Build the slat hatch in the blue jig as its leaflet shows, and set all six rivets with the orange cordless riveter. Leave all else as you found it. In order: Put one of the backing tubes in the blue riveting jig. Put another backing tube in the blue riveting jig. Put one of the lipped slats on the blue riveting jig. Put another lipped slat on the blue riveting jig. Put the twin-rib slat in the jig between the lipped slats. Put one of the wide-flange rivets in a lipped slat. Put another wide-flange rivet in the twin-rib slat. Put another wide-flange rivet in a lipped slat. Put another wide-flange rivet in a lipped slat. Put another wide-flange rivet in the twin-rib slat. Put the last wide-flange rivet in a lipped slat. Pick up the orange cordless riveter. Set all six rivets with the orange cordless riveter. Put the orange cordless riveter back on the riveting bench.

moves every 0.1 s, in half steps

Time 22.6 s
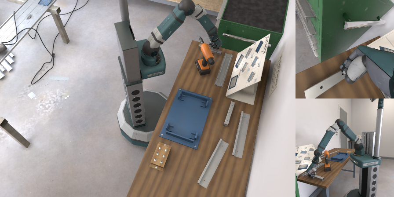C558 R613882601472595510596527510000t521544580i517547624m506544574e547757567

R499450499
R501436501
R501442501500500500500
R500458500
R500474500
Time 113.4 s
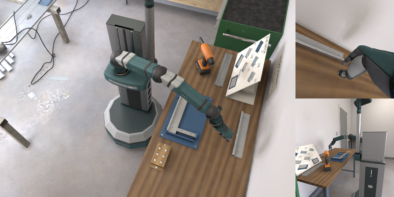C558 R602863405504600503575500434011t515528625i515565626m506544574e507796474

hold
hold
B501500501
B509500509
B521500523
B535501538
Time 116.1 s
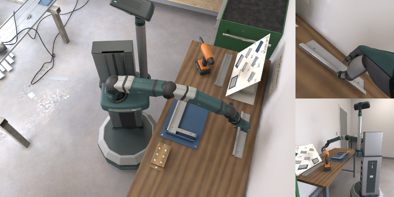C558 R631874422502600505594500465019t515523625i515571626m506544575e519801450

R500558500
R500538500
R499524499
R500512500
R500506500
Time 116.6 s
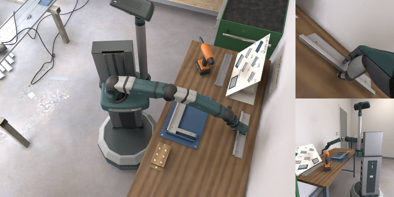C558 R631882422502600505594500465020t515523625i515571626m506544575e520807449

hold
hold
Rt500506500i500493500
hold
Rt500506500i500492500
Rt500505500i500492499
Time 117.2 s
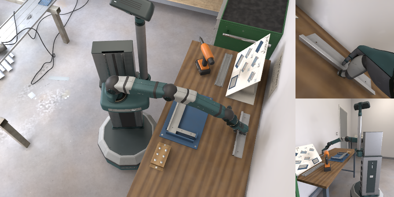C558 R631882422502600505594500465011t515529625i515565626m506544575e520806449

Rt500505500i500492499
Ri501492500
Rt500505500i501494500
Rt500501500i501494500
Ri501492499
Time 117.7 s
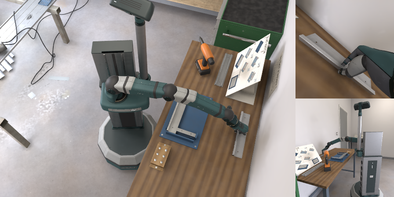C558 R631882422502600505594500465003t515532625i516557626m506544575e520806449

Rt501509497i502490496m500500499
Rt502519493i503482492m501500497
Rt502526490i504477489
Rm500500497
Rm500500497
Rm500500497
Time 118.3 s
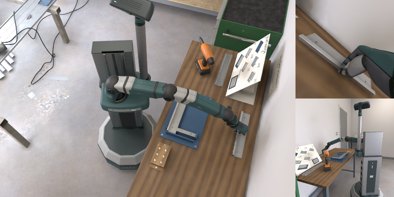C558 R631882422502600505594500465000t515534624i517555626m506544571e520806449

Rm500500497
hold
R500494500m500500497
R500482500
R500462500
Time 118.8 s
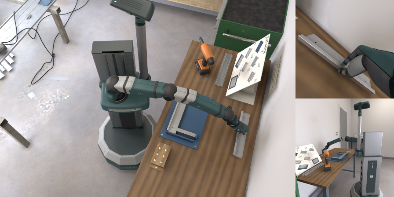C558 R631880422502600505594500465000t515535624i517555626m506544566e520806449

R501444501t503523491i504477489m500500497
R501434501
R499436501
R497446500m500501498
R497460500
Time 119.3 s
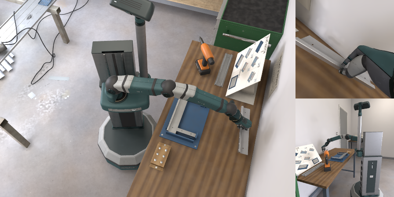C558 R631865422502600505594500465000t514535624i516555626m506545563e518798450

R500474500
R500482500
R500490500
hold
hold
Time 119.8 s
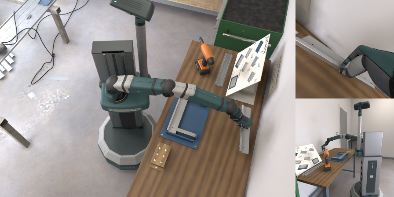C558 R631862422502600505594500465000t514535624i516555626m506545563e518797450

hold
R497496500
hold
hold
R484498482495494506500
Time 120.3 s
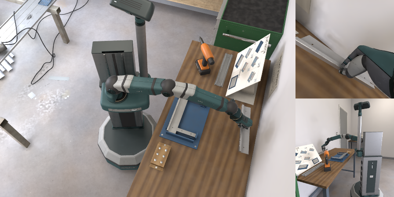C558 R631862422501600505594500466000t514535624i516555626m506545563e518796450

R468496461490490513500t506522492
R452494443488484519500
R440494435487480523500
R433492428488478524500
R430488429488476524500
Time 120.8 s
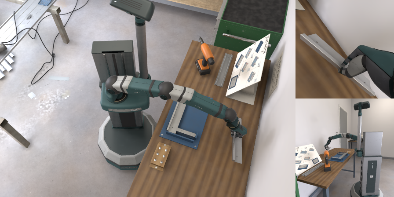C558 R617862407484599493597514480000t516535624i516555626m506545563e515793444

R427488431491476524500
R426486436492476526500
R423484436494474524500
R422482437495472526500
R420480442498472526500
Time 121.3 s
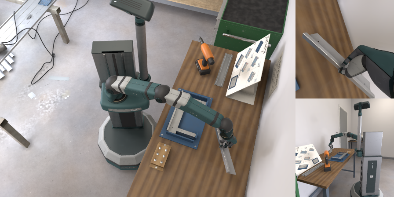C558 R594858387464591479593537504000t517535624i516556626m506545563e509789436

R421480444499472524500
R418478444501472523500t502522491
R418476447504472523500
R418476450505472521500
R419478454506470520500
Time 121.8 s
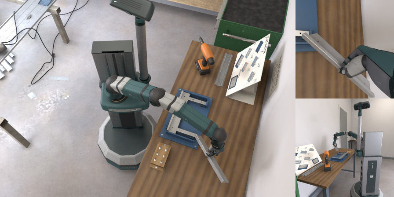C558 R572852372454583469579554528000t516535624i516556626m506545563e503785428

R417480457509470520500
R417482460510470518500
R420484463512470517500
R420488466515470517500
R420492468516470515500t502521492i505475488
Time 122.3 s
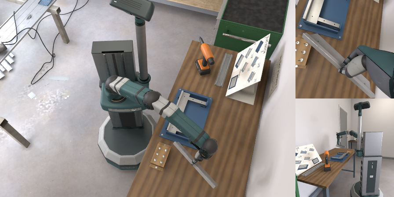C558 R550848361451579464558561555000t516536624i516556626m506545563e496782422

R421494473517472514500
R423496477517472511500
R424500478519470509500
R426504480522470509500
R429506482521472506500
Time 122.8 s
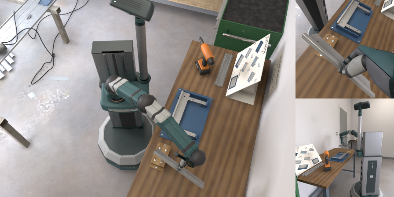C558 R529849354454582465534553578000t516535624i516556626m506545563e489780416

R430506487523474505500
R430506489524474504500
R430506492524474501500
R432506494524474498500
R435504496525474496500
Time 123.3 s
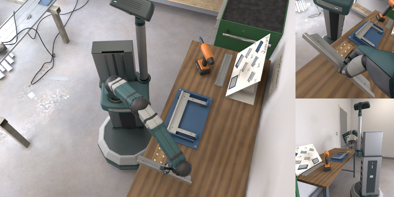C558 R509851351462589473511533594000t516535624i516556626m506545563e481779411

R438504499525476496500
R441502502527478495500t501521492
R439500503528478493500
R439502506528478491500
R444502507527480489500
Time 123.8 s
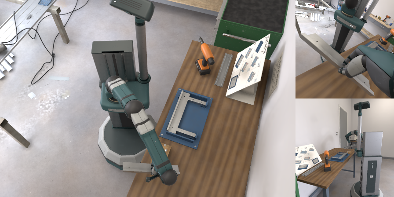C558 R493853352473596490491508599000t515535624i516556626m506545563e474779407

R448500509525482488500
R452498510524484489500
R464498510520488491500
R478498506513492493500
R487498505507496496500
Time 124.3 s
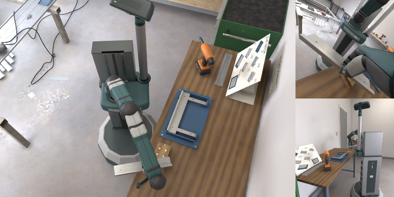C558 R483853355483598504479493598000t515535624i516556626m506545563e468778404

R494498503504498498500
hold
hold
hold
R499498501 B500500505
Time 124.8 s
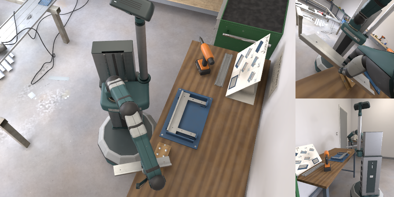C558 R482853355483598505479491597000t515535624i516556626m506545563e468778404

B500500514
B501500525
R504498501 B501500535
B500500543
B499500551
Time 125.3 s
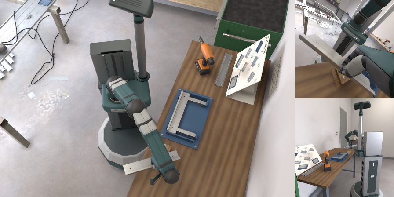C558 R498853361482598503467491594000t515535624i516556626m506545563e476778407

R500496503 B499500560
R501496501500498500500 B500500567
B500500571
B499500574
R499498501500500500500 B499500578
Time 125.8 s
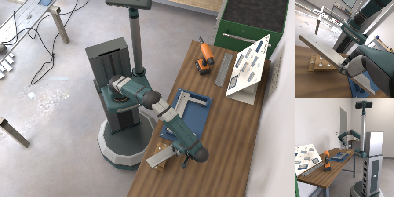C558 R530853381482598498443491582000t515535624i516556626m506545563e496778419

B499500580
B499500579
B499500578
B499500575
B499500572
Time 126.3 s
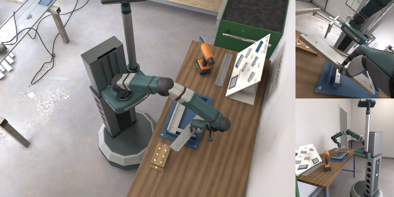C558 R557853413484598493422491561000t515535624i516556626m506545563e513778439

R499498499 B499500566
B499500560
B499500553
B500501545
B500501535
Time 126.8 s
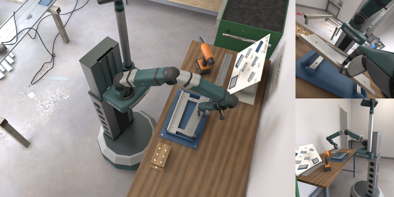C558 R570853439486598490411491544000t515535624i516556626m506545563e522778457

R498498496 B499501525
B499501515
hold
R500498497 B502501500
B504501499
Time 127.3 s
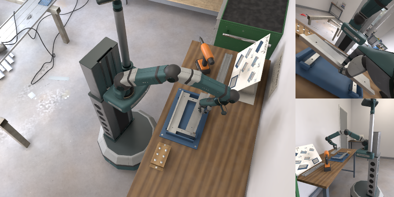C558 R572853443486598490409491540000t515535624i516556626m506545563e523778461

hold
hold
hold
hold
hold
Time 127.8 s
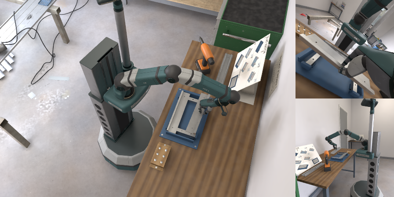C558 R572853442486598490409491541000t515535624i516556626m506545563e524778460

R496512507 B500500500
R493528513501498501500
R495540509501498501500
R497542503
R497536500
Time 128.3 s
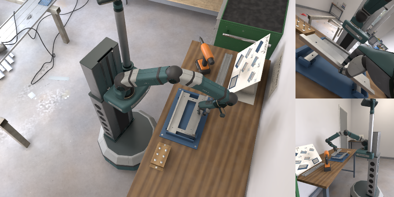C558 R571862444485598490409490540000t515535624i516556626m506545563e525780461

R499526501
R500518500
R499510499
R499504499
hold
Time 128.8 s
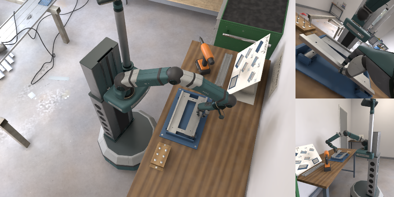C558 R571866444485598490409491540000t515535624i516556626m506545563e526782460

hold
hold
R496506502503496497500
R493514502505494494500
R494516503
R499514501501498499500
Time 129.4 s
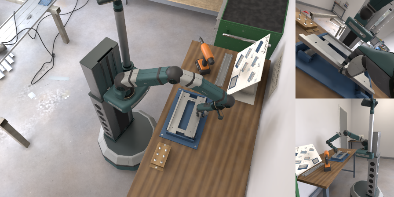C558 R570869445488599491407492537000t515535624i516556626m506545563e526781461

R501510501
R500504503
R502500507499500501500
R502500510497500500500
R502504507
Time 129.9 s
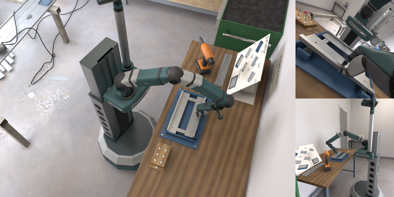C558 R570871446488599491407492537000t516535624i516555626m506545563e526782461

R500506503500500497500
R501508501500500497500
R501506501500500497500
R500506500
R500504500
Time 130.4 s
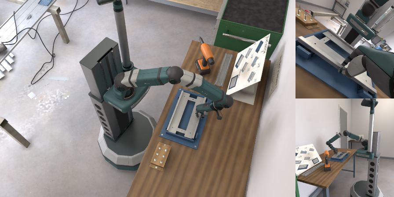C558 R570873446490599490407494537000t516535624i516555626m506545563e526782461

R504502498501498499500
R508500497
R511498497
R511498497
R508498497
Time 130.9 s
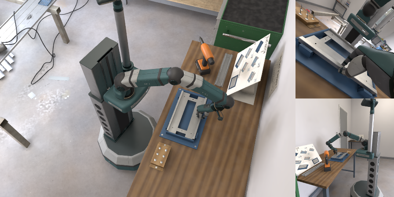C558 R572874445491599491407494536000t516535624i516556626m506545563e527784461

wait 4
R500498500500500500500
hold
Rt501521492i505475488
hold
R500500500t501513496i503484494
Rt500502499i500497499
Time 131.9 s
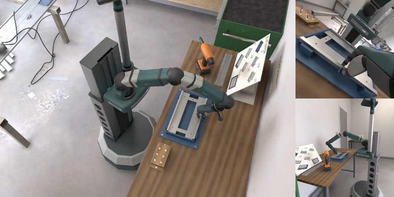C558 R572874445491599491407494536001t515534624i516556626m506545563e527784461

Rt500498500i500502500
Rt500496500i499504500
Rt500493500i499509499m500500502
Rt500493500i499510499
Rt500497500i499506500m500499507
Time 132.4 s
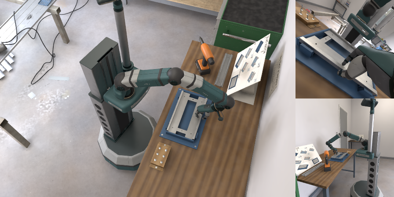C558 R572874445491599491407494536013t515527624i515565625m506545564e527784461

Ri500502500m500499504
R500500500m500499507
Rt500501500m500500505
Ri500499500m500500505
hold
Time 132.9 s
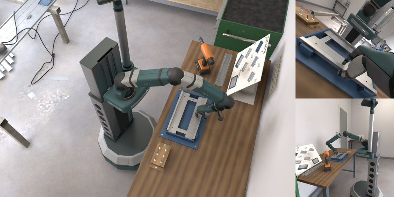C558 R572874445491599491407494536012t515528624i515566625m507544573e527784461

Rm500500502
R500492500
R501470499
R501444499
R501422499
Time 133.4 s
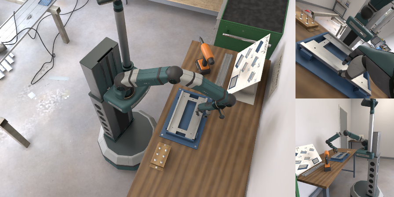C558 R572865445491599491407495536011t515528624i515565625m507543574e526781461

R504410504494504497500
R509410517486510492500
R514420529480514486500
R517434535477518484500
R517444535477520484500
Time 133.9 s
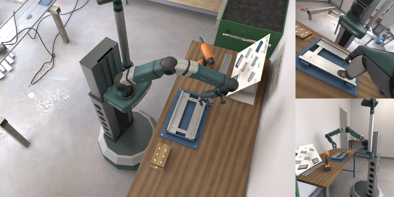C558 R576844451500597476412511547011t515528624i515565625m507543574e519768466

R515448536478520482500
R511448538480522481500
R508448538481524479500
R507448539484524479500
R505446541487524479500
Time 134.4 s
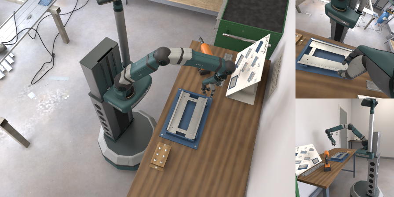C558 R579830460509591459427534559011t515528624i515565625m507543574e510758474

R503446541487524479500
R500446541488526478500
R498446542491526478500
R496446543494526478500
R496448543495526476500
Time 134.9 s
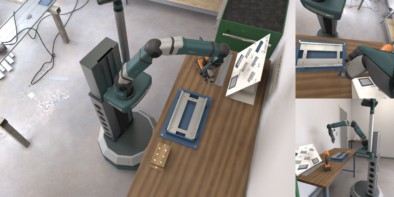C558 R579814474516583446455555571011t515528624i515565625m507543574e499749479

R493450543496526477500
R491456538498524482500
R492468529500518486500
R495480517501510490500
R497488509500506494500
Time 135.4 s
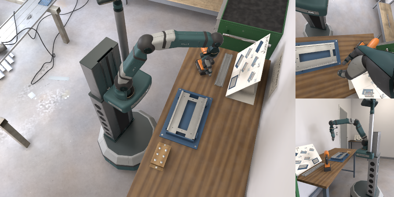C558 R577805481519580443476560576011t515528624i515565625m507543574e490743482

R499494507
hold
R500500500500500500500
hold
hold
B500500499
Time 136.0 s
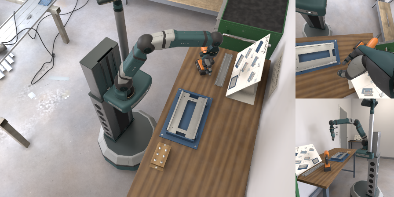C558 R577804482518580443477560576011t515528624i515565625m507543574e489743482

B500500494
B500500486
B500500478
B500500470
R499498499 B500500462
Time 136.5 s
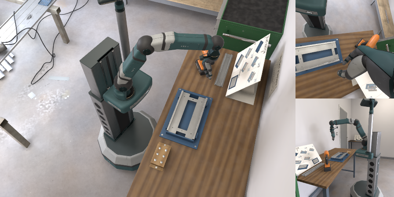C558 R577804473515580441482560578011t515528624i515565625m507543574e489743479

B500500455
R500500497 B500500449
B500500443
B500500437
R499500499 B500500431
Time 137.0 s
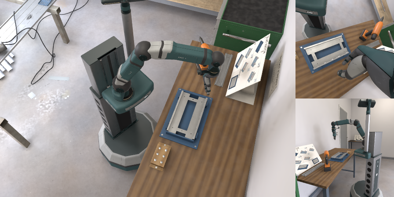C558 R571804446503580440498560580011t515528624i515565625m507543574e486743469

B500500427
B500500424
B500500422
B500500420
B500500418
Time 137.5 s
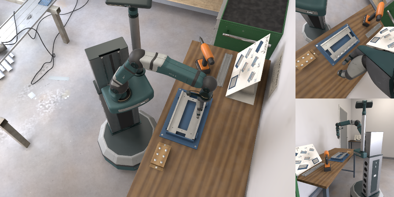C558 R554804409485580442521560577011t515528624i515565625m507543574e479743456

B501500417
B501500418
R499500499 B500500420
B500500422
B500500425
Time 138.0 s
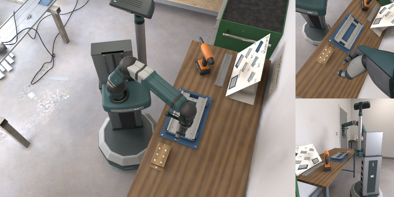C558 R524804378468580449543560567011t515528624i515565625m507543574e468743445

B500500428
B500500433
R501498501 B500500438
B500500443
B500500450
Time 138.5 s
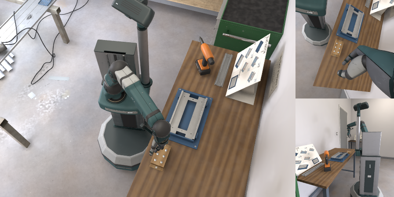C558 R495804360456580458559560554011t515528624i515565625m507543574e457743440

B500500457
B500500465
R501500501 B500500472
B500500479
B500500488
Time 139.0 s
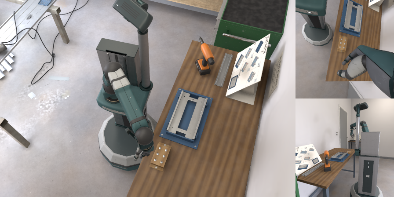C558 R478804354451580464565560546011t515528624i515565625m507543574e450743438

R501500501
B497500500
B492500500
B487500500
B482500501
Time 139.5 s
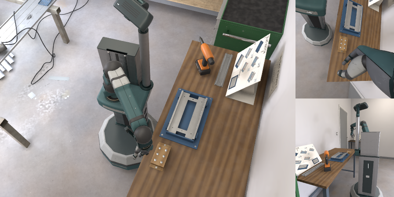C558 R478804357451580465566560545011t515528624i515565625m507543574e451743441

B476500501
B471500501
B466500501
B461500501
B457500501
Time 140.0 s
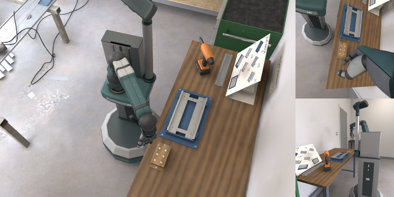C558 R483804373451580465566560546011t515528624i515565625m507543574e456743457

B453500501
B449500501
B445500500
B442500500
B438500500
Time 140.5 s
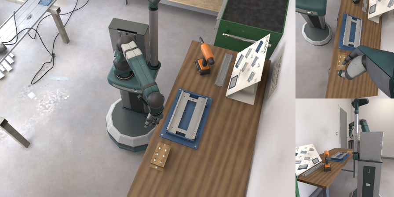C558 R492804401451580465565560546011t515528624i515565625m507543574e465743484

B436500500
B433500500
B430500501
B429500501
B429500500
